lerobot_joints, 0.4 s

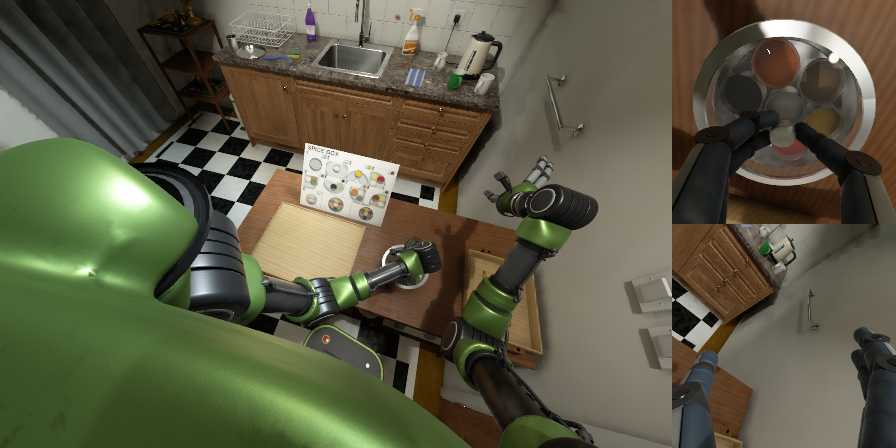R joints 0 23 115 16 -100 25, 719 -196 1250, 96 -3 -29, 24 -45 86, 126, tips 0 -75 146, 12 74 147, -12 74 147. L joints -39 13 82 -35 -77 -113, 509 -50 892, 0 -3 -100, 90 43 -2, 15, tips 0 17 145, 12 -12 146, -12 -17 147. Torso joints 738. Base. Camera 94 32 1729, 45 25 -86, 49 -87 0
{"right_j1.pos": 0.0, "right_j2.pos": 22.8, "right_j3.pos": 114.9, "right_j4.pos": 15.8, "right_j5.pos": -100.4, "right_j6.pos": 25.3, "right_grip.pos": 100, "right_thumb_x.pos": 0.0, "right_thumb_y.pos": -74.9, "right_thumb_z.pos": 145.6, "right_index_x.pos": 11.5, "right_index_y.pos": 73.7, "right_index_z.pos": 146.7, "right_middle_x.pos": -11.5, "right_middle_y.pos": 73.7, "right_middle_z.pos": 146.7, "left_j1.pos": -39.1, "left_j2.pos": 13.3, "left_j3.pos": 82.0, "left_j4.pos": -35.1, "left_j5.pos": -77.3, "left_j6.pos": -112.9, "left_grip.pos": 12, "left_thumb_x.pos": 0.0, "left_thumb_y.pos": 17.4, "left_thumb_z.pos": 145.1, "left_index_x.pos": 11.5, "left_index_y.pos": -12.4, "left_index_z.pos": 146.3, "left_middle_x.pos": -11.5, "left_middle_y.pos": -16.7, "left_middle_z.pos": 146.7, "t1.pos": 738.2, "forward.pos": 0.0, "left.pos": 0.0, "turn_left.pos": 0.0}

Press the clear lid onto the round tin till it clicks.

{"right_j1.pos": 0.0, "right_j2.pos": 22.8, "right_j3.pos": 114.9, "right_j4.pos": 15.8, "right_j5.pos": -100.4, "right_j6.pos": 25.3, "right_grip.pos": 100, "right_thumb_x.pos": 0.0, "right_thumb_y.pos": -74.8, "right_thumb_z.pos": 145.6, "right_index_x.pos": 11.5, "right_index_y.pos": 73.6, "right_index_z.pos": 146.8, "right_middle_x.pos": -11.5, "right_middle_y.pos": 73.6, "right_middle_z.pos": 146.8, "left_j1.pos": -39.8, "left_j2.pos": 13.1, "left_j3.pos": 79.6, "left_j4.pos": -37.5, "left_j5.pos": -75.0, "left_j6.pos": -110.5, "left_grip.pos": 0, "left_thumb_x.pos": 0.0, "left_thumb_y.pos": -3.4, "left_thumb_z.pos": 136.1, "left_index_x.pos": 11.5, "left_index_y.pos": 3.2, "left_index_z.pos": 139.7, "left_middle_x.pos": -11.5, "left_middle_y.pos": 1.2, "left_middle_z.pos": 138.9, "t1.pos": 738.3, "forward.pos": 0.1, "left.pos": 0.0, "turn_left.pos": 0.0}
